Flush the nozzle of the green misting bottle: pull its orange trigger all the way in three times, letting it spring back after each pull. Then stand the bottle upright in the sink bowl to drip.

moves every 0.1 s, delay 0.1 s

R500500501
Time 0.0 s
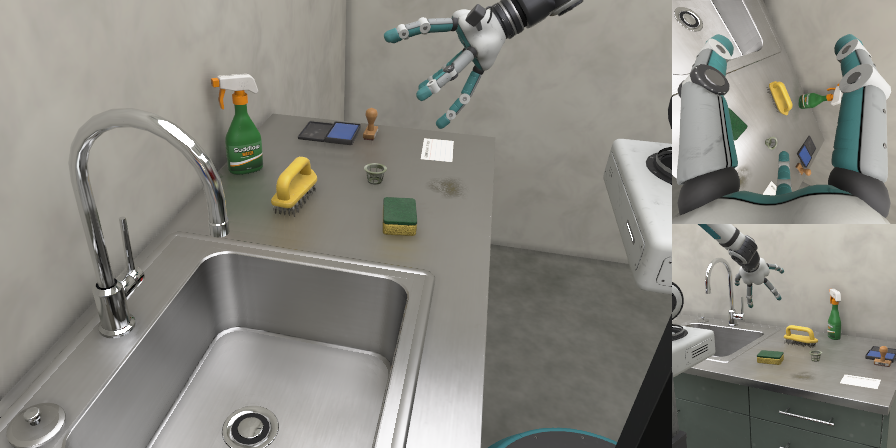C532 R532572487417556500499500600158t500410647i585472647m553573647r447573647l415472647e643479428

Ri502499499l498499499
Ri510497495l490497495
Ri519494489l481494489
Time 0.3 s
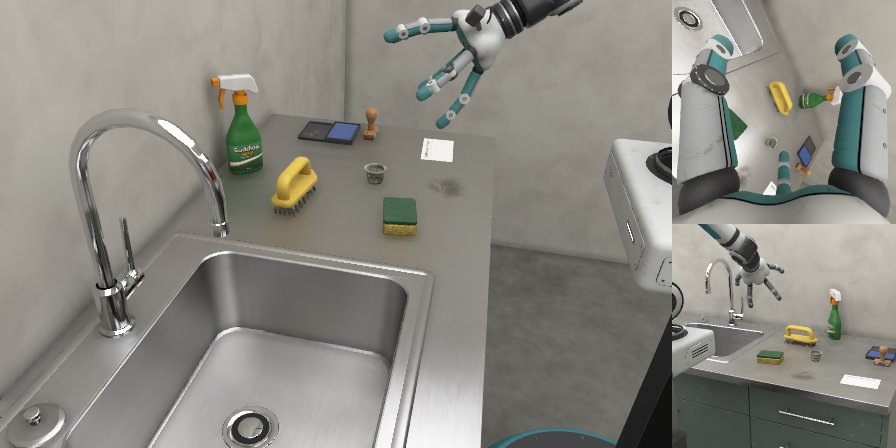C532 R532572487417556500499500600158t500410647i588471646m553573647r447573647l412471646e643479428

R501499500i518494489l482494489
Ri516495489l484495489
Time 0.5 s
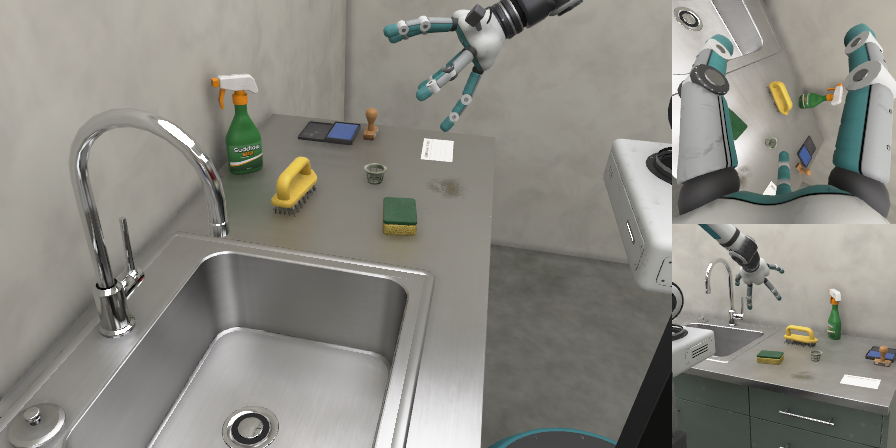C532 R532572487417556500499500600158t500410647i600467639m553573647r447573647l400467639e643479428

Ri513496490l487496490
hold
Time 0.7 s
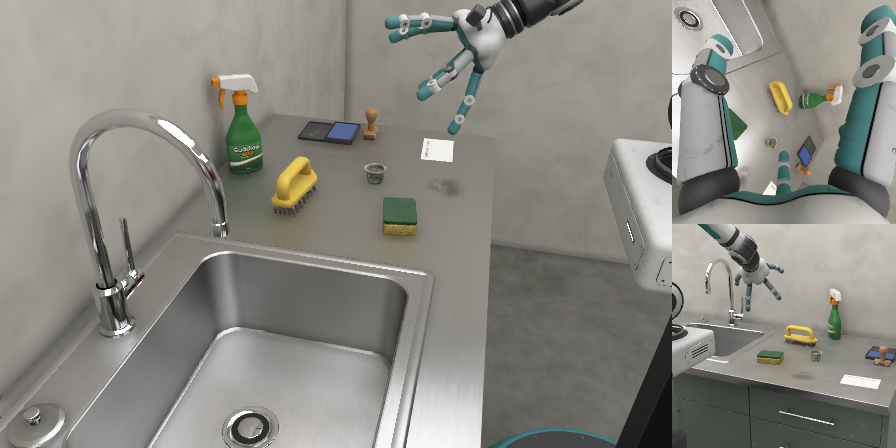C532 R532572487417556500499500600158t500410647i606465635m553573647r447573647l394465635e643479428

hold
R499500503
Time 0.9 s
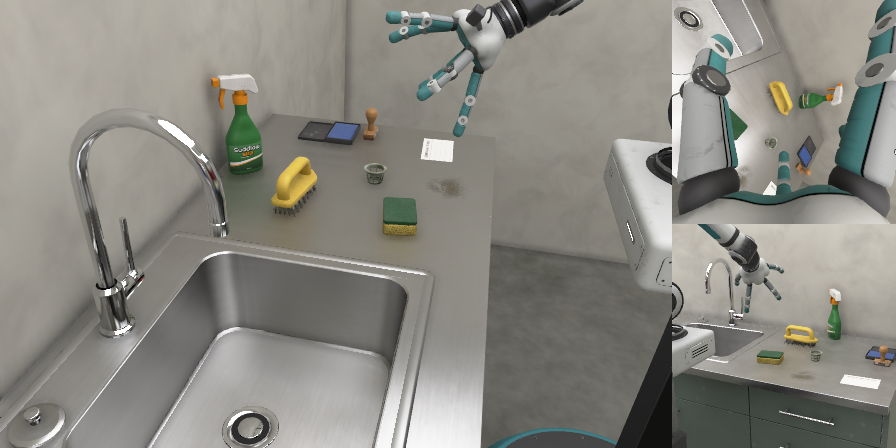C532 R532572487417556500499500600158t500410647i612464630m553573647r447573647l388464630e643479428

R490501511501499499500t500504500m498497500r502497500
R481502521501497499500t500507500m496494500r504494500
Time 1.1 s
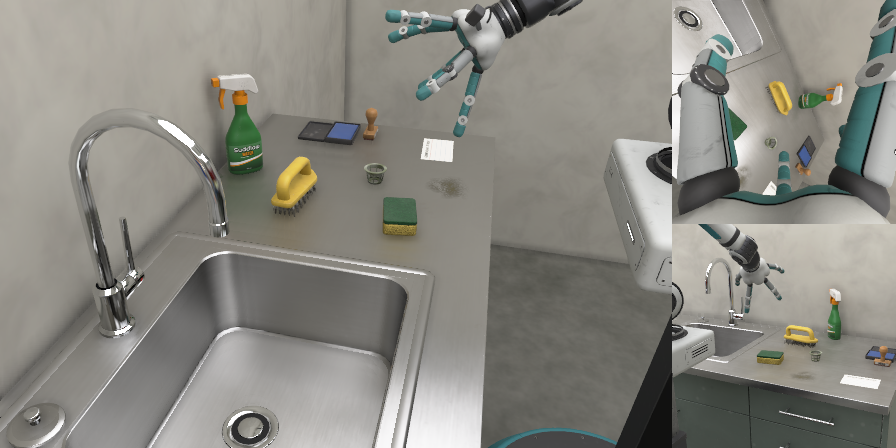C532 R532572488417556500499500600158t500410647i613463629m553573647r447573647l387463629e643479428

R472503530502496498500t500510500m494492500r506492500
R468503537502496497500t500511500m494491500r506491500
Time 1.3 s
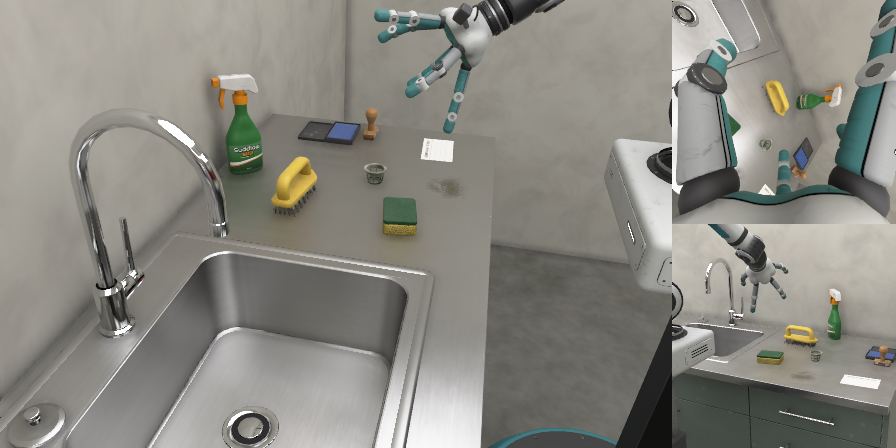C532 R525573495418558498496498600150t500417647i613463629m549567647r451567647l387463629e634478437

R466502539502496497500t500509500m494491500r506491500
R467501540503496498500t500507500m494491500r506491500
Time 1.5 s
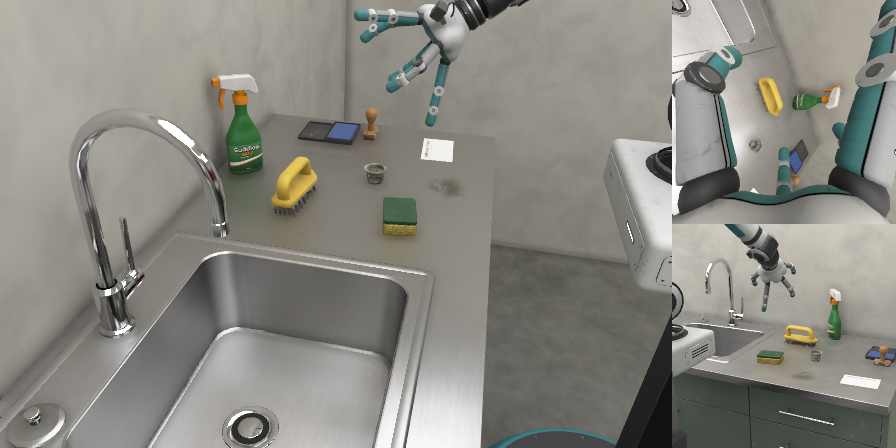C532 R519574501420559496493497600140t500422647i613463629m546563647r454563647l387463629e630478442

R467500540503495498500t500505500m493491500r507491500
R467499540503495498500t500505500m493491500r507491500
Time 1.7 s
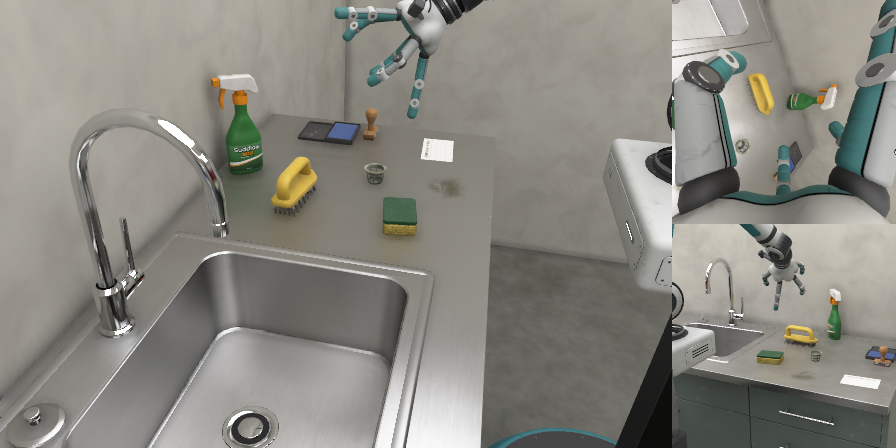C532 R512574510421561495489495599129t500427647i613463629m542558647r458558647l387463629e622479450

R467500539503496498500t500506500m493491500r507491500
R467501538503496497500t500507500m493491500r507491500
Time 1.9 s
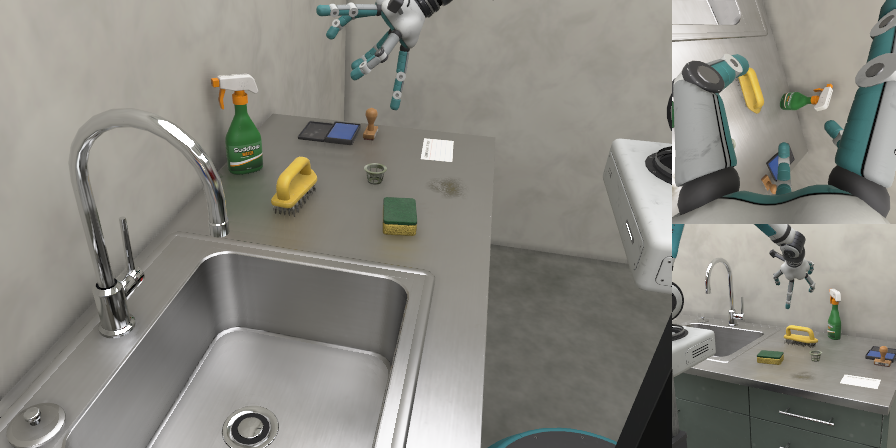C532 R502574520423563492485493599115t500430647i613463629m537551647r463551647l387463629e611483461

R466502538503496497500t500508500m493491500r507491500
R465503538503496498500t500508500m493491500r507491500
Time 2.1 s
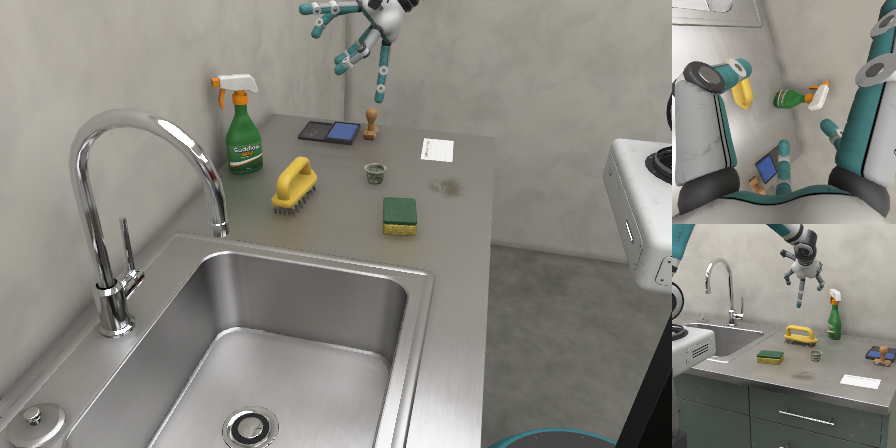C532 R494575529425565491481491598103t500435647i613463629m533546647r467546647l387463629e604488469

R465504536503496498500t500509500m493490500r507490500
R464505534503496498500t500509500m493490500r507490500
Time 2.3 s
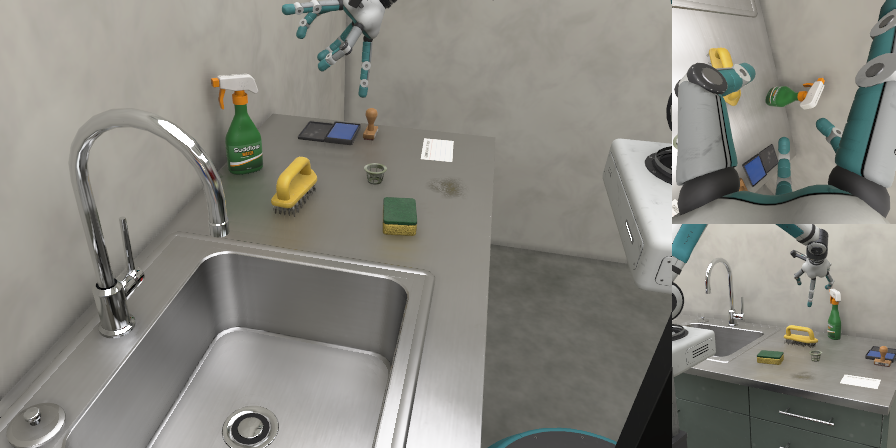C532 R488576535426567490478490597094t500439647i613463629m530542647r470542647l387463629e601491472

R464506532503496499500t500508500m493490500r507490500
R464508530502497499500t500509500m497495500r503495500
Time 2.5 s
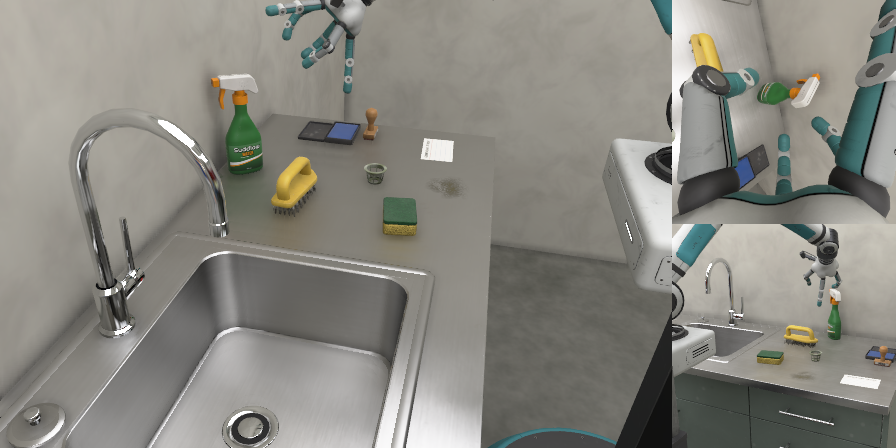C532 R478578544428568488474489596078t500446647i613463629m525535647r475535647l387463629e591501482

R467508526502497499500t500510500m497495500r503495500
R471508522502497499500t500511500
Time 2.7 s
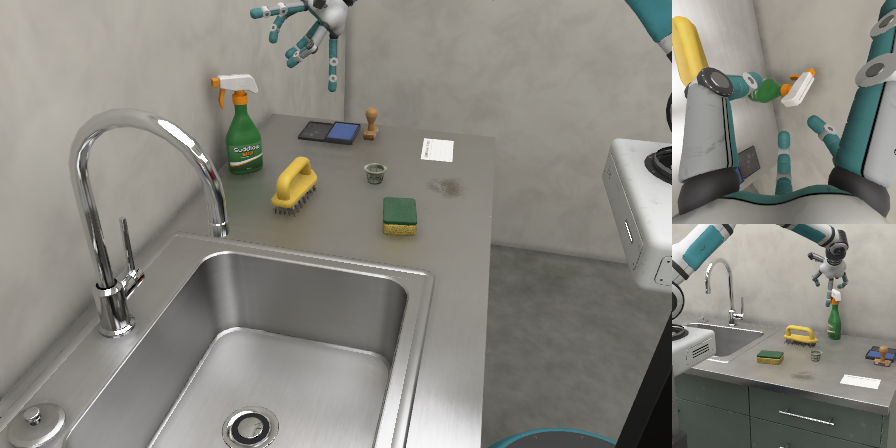C532 R471581550429570487471488595070t500451647i613463629m524532647r476532647l387463629e584510488

R476506517502498499500t500511500
R481505513502499500500t500506498i499500501m496495498r504495498l501500501
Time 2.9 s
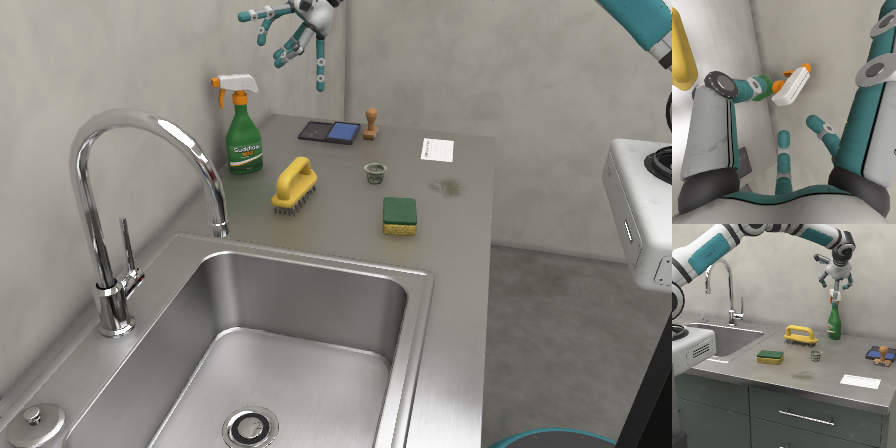C532 R466582554430571487469488594064t500456647i613463629m523531647r477531647l387463629e582515490

R490502507t500502500i499500500m499500500r501500500l501500500
Rt500501500i499500500m499500500r501500500l501500500
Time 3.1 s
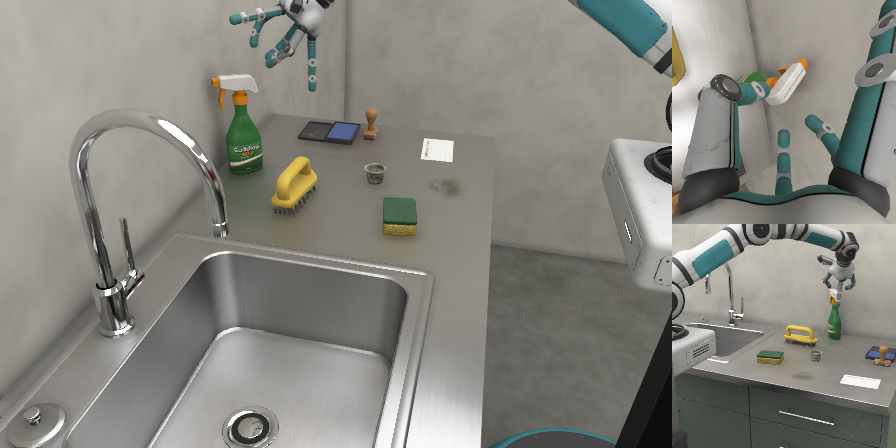C532 R462584556431571487469487594057t500461646i612463629m521528646r479528646l388463629e578523493

Rt500502501m501502501r499502501
Rt500502500i501500499m501501500r499501500l499500499
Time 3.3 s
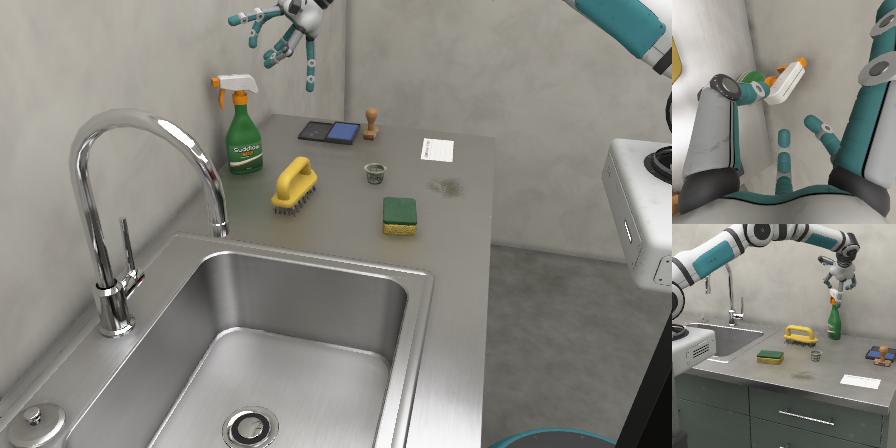C532 R462583556430571487469486594058t500461647i612464630m521530647r479530647l388464630e578523493

Ri501500500l499500500
hold
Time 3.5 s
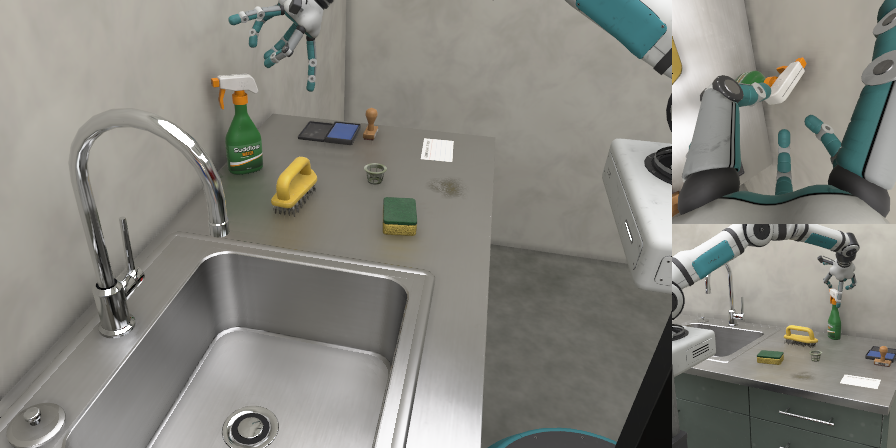C532 R462583556430571487469486594059t500462647i613463629m522530647r478530647l387463629e578523493

R501498498
hold
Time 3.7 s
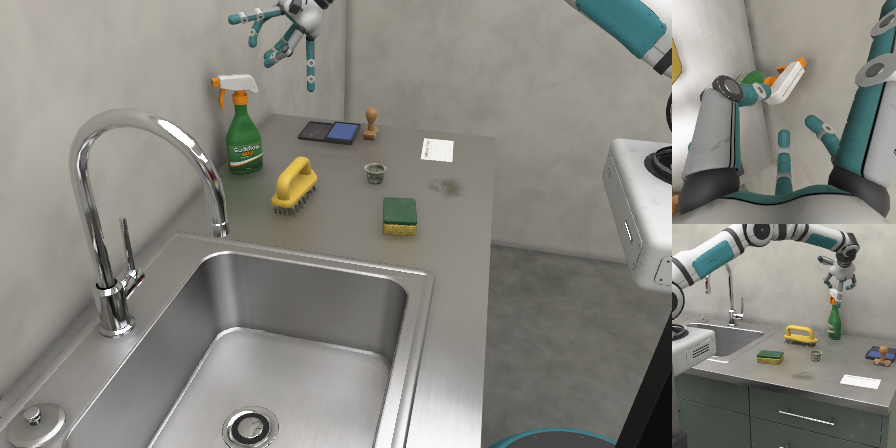C532 R462583556430571487469486594059t500462647i613463629m522530647r478530647l387463629e578523493

hold
hold
R494506497
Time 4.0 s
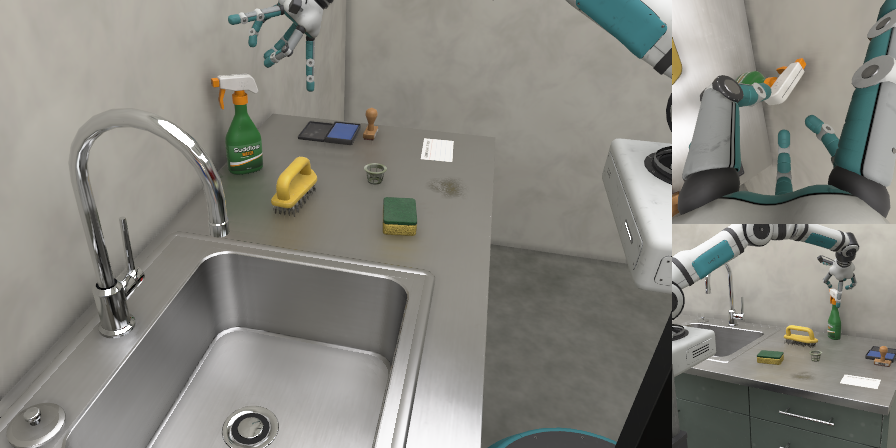C532 R462583556430571487469486594059t500462647i613463629m522530647r478530647l387463629e578522493

R486513494
R481518492
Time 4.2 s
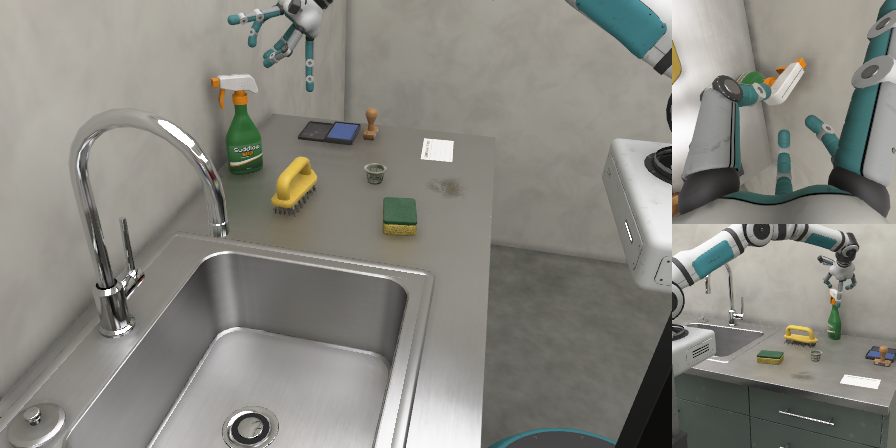C532 R460585555430571487469486594059t500462647i613463629m522530647r478530647l387463629e576525493

R480518493
R482517494500500500500
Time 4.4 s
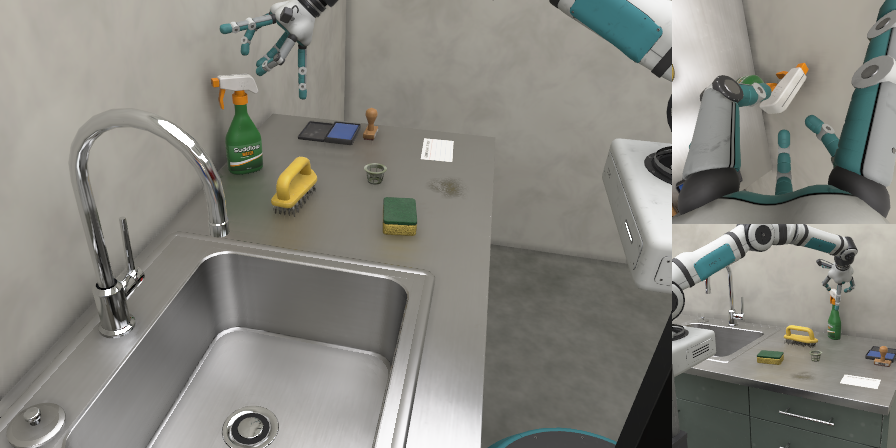C532 R456589554430571487469487594059t500462647i613463629m522530647r478530647l387463629e573530494

R485514496
R489511496
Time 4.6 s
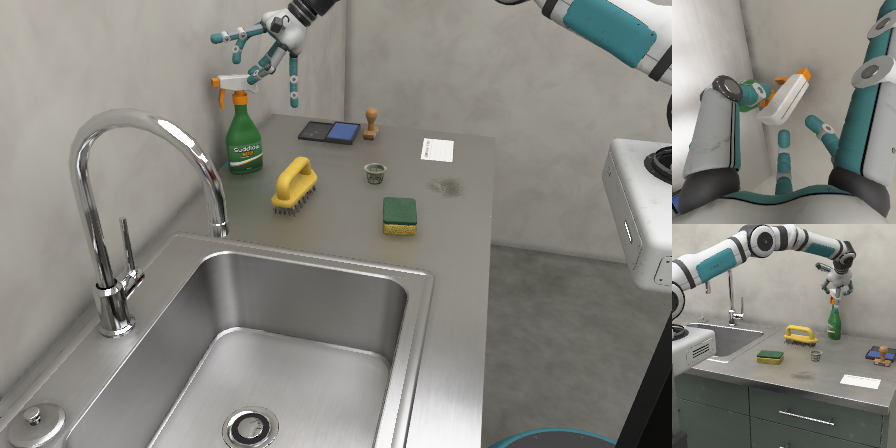C532 R452592553431571487469487594059t500462647i613463629m522530647r478530647l387463629e571533494

R492509497
R496504498
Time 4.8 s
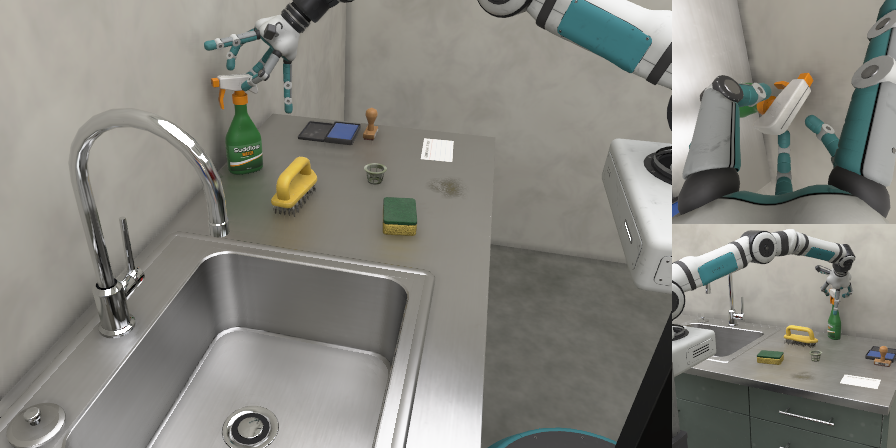C532 R449596552431571487469487594059t500462647i613463629m522530647r478530647l387463629e569538494

hold
hold
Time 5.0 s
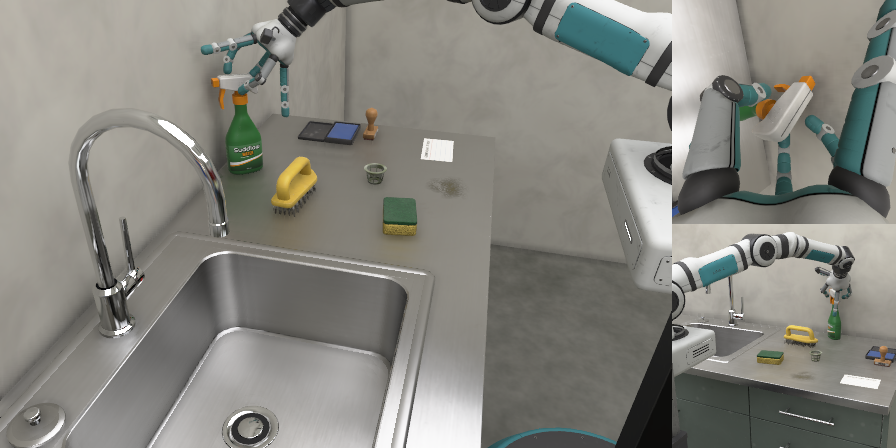C532 R448597552431571487469487594059t500462647i613463629m522530647r478530647l387463629e569539494

hold
Rt500502500m499499500r501499500
Rt500505500m497496500r503496500
hold
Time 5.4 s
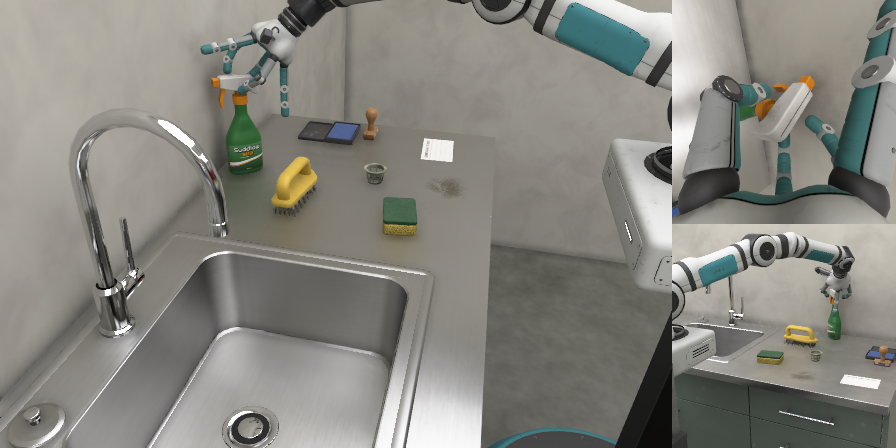C532 R448597552430571487469487594059t500463647i613463629m522530647r478530647l387463629e569539494

Rt500505500m497496500r503496500
Rt500505500m497496500r503496500
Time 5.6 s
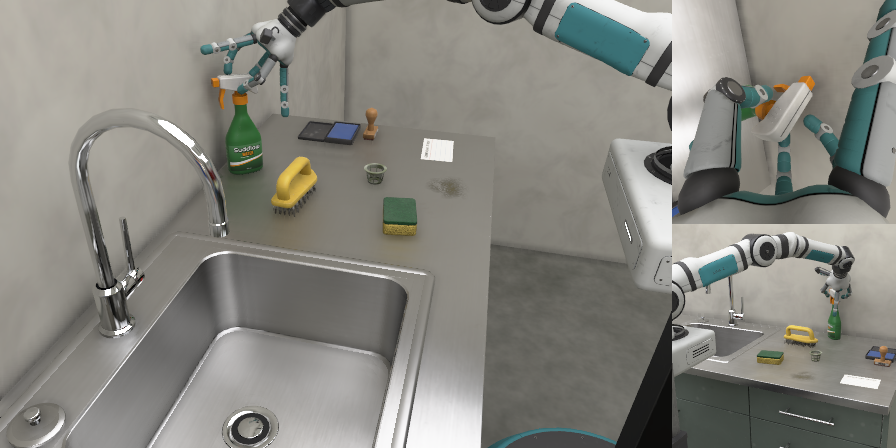C532 R448597552430571487469487594052t500466647i613463629m520528647r480528647l387463629e569539494

Rt500505500m497496500r503496500
Rt500505500m497496500r503496500
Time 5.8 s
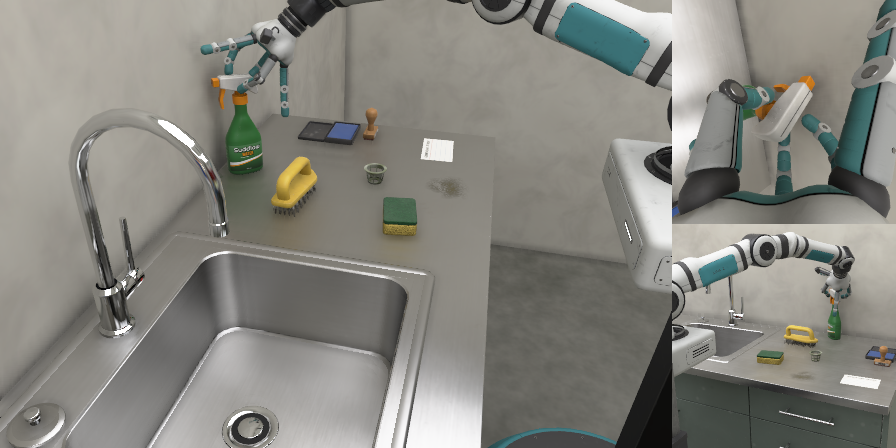C532 R448597552430571487469487594046t500470647i613463629m518525647r482525647l387463629e569539494

Rt500505500m497496500r503496500
Rt500505500m497496500r503496500
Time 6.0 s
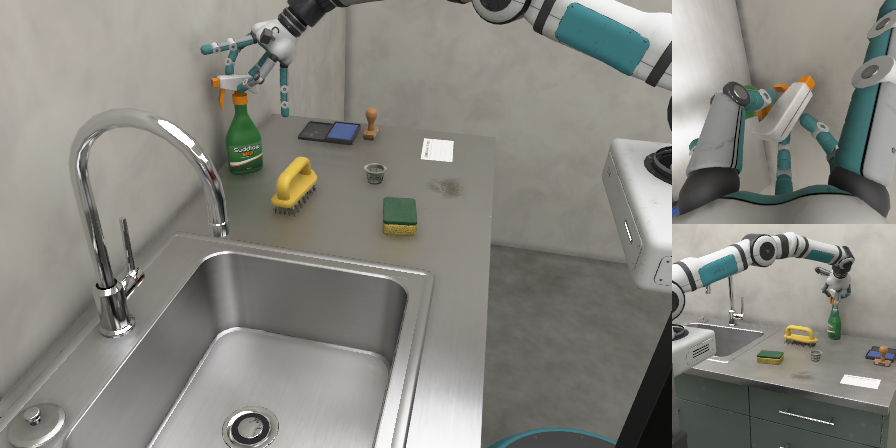C532 R448597552430571487469487594041t500472647i613463629m517523647r483523647l387463629e569539494

Rt500505500m497496500r503496500
Rt500505500m497496500r503496500
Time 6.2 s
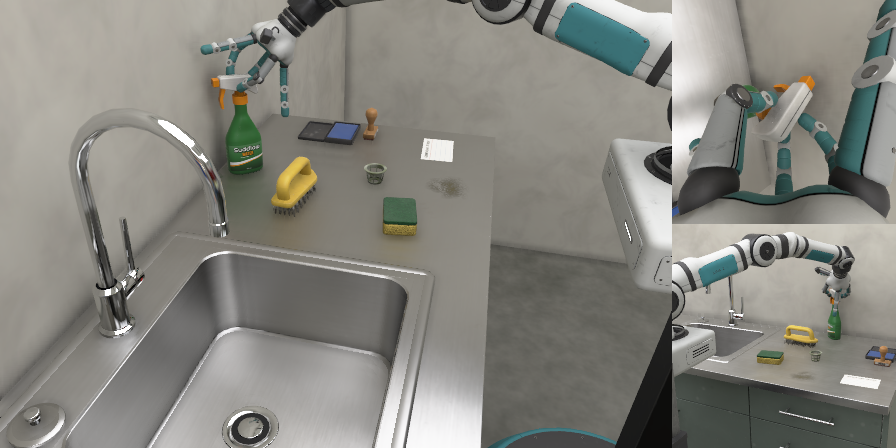C532 R448597552430571487469487594034t500476647i613463629m515521647r485521647l387463629e569539494

Rt500505500m497496500r503496500
Rt500505500m497495500r503495500
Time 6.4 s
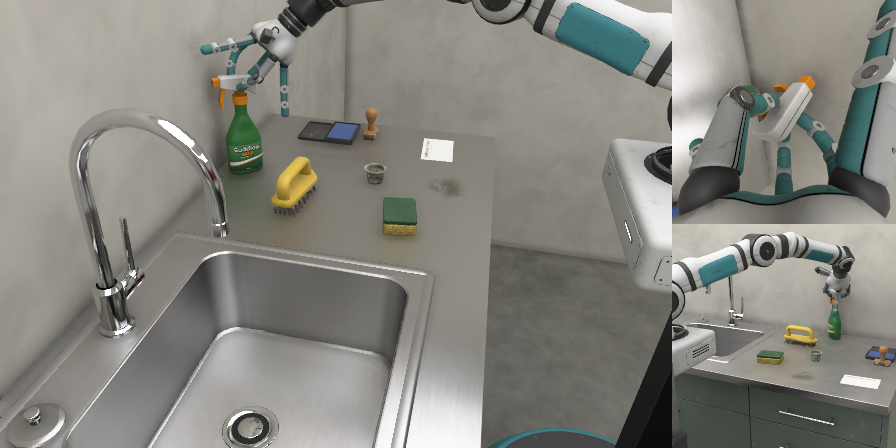C532 R448597552430571487469487594029t500479647i613463629m513519647r486519647l387463629e569539494

Rt500501500m499499500r501499500
Rt500509495i499500501m495493495r505493495l501500501
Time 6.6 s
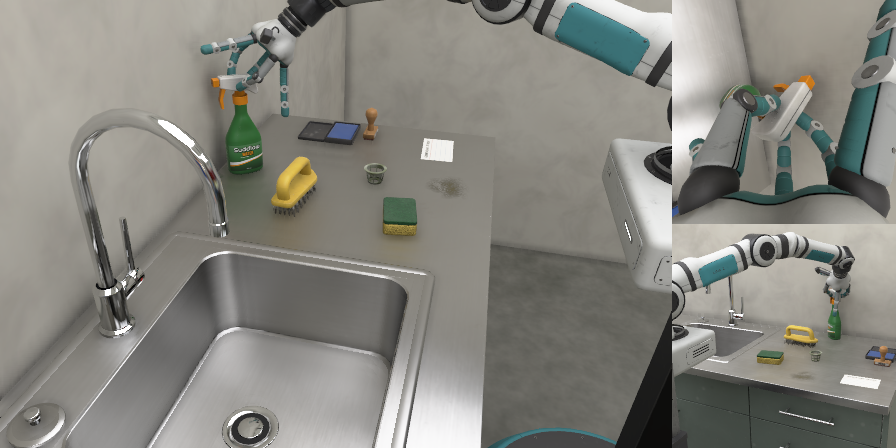C532 R448597552430571487469487594027t500480647i613463629m513518647r487518647l387463629e569539494

Rt500518489i496501504m490486490r510486490l504501504
Rt500524484i493502506m487481486r513481486l507502506
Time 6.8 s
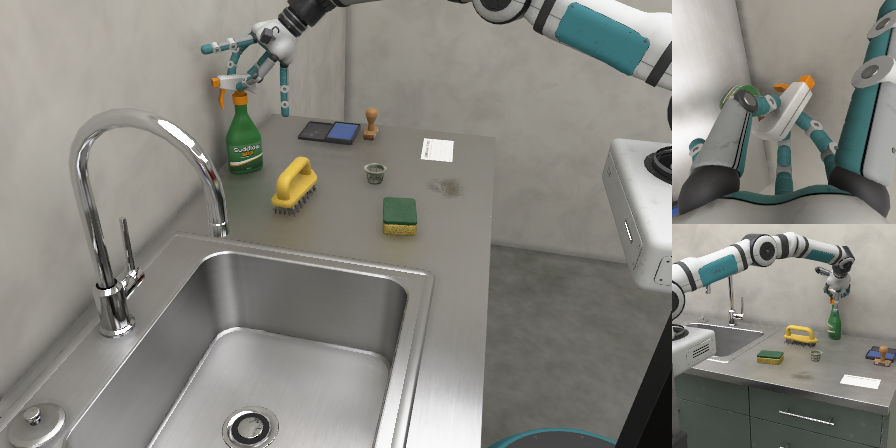C532 R448596552430571487469487594026t500480647i613463630m512518647r488518647l387463630e569539494

R503493500i493502506m489482488r511483488l507502506
R507488502500499500500i494502505r511483489l506502505
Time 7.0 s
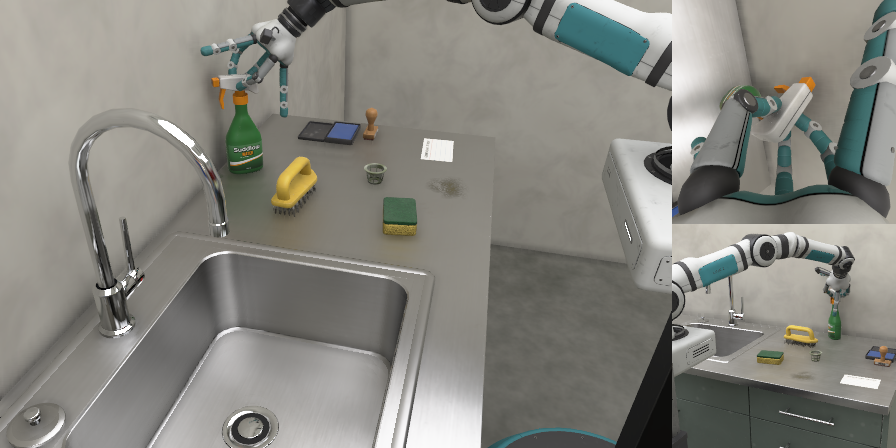C532 R448597552431571487469487594022t500482646i609464632m510517646r489516646l391464632e569539494

R514486506500497500500i494502505m492482489l506502505
R520489508500495500500i494502505r510483489l506502505
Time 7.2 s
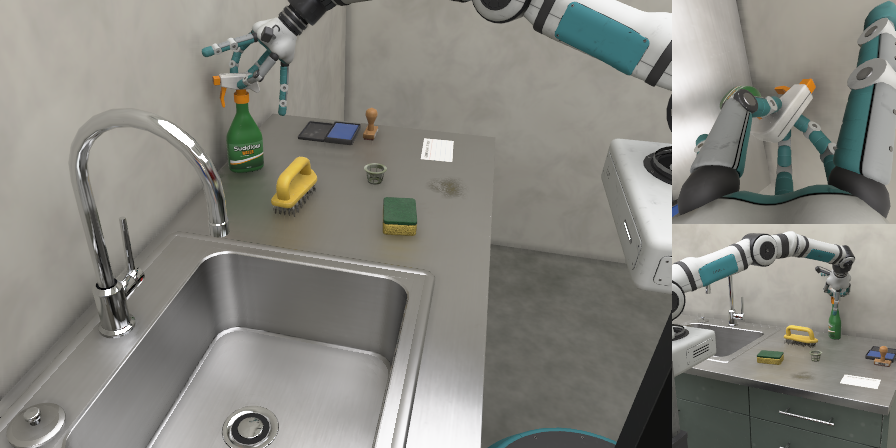C532 R449595553431571486468487594021t500482646i606466636m509517645r490516645l394466636e569538494

R522491509501492501500
R522494509500491501500
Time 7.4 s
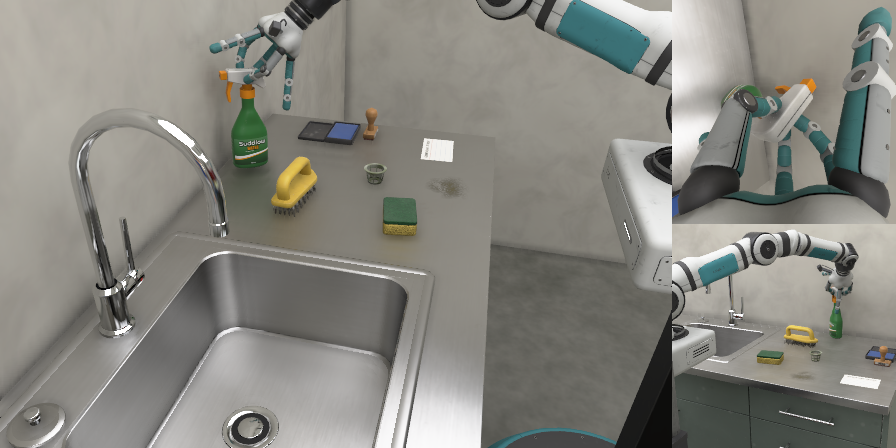C532 R453593555431571484465487593021t500482646i602467638m509517645r490516645l398467638e571537496

R522497509500491500500m493481489
R520499508500492500500
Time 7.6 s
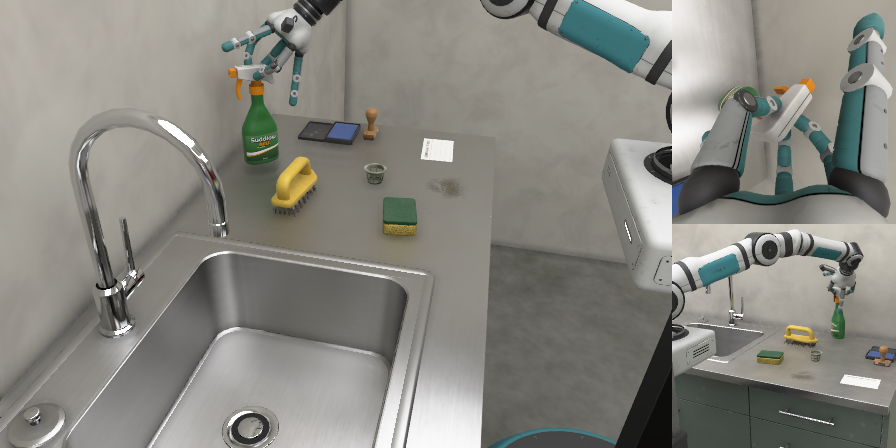C532 R459593557433571478457487589021t500482646i600467640m509516645r490516645l400467640e573539499

R518499507500493500500
R517500506500495500500m494481489r509483489
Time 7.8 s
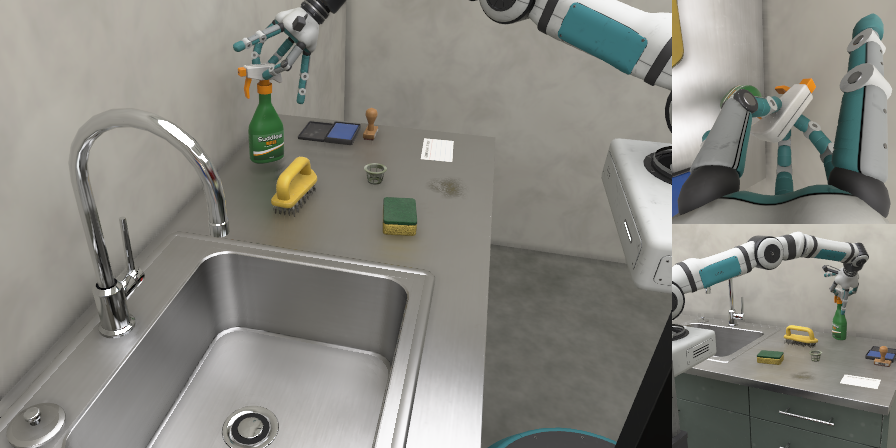C532 R462593559434571475453487587021t500482646i600467640m509516645r490516645l400467640e574541500

R513503504
R509505501
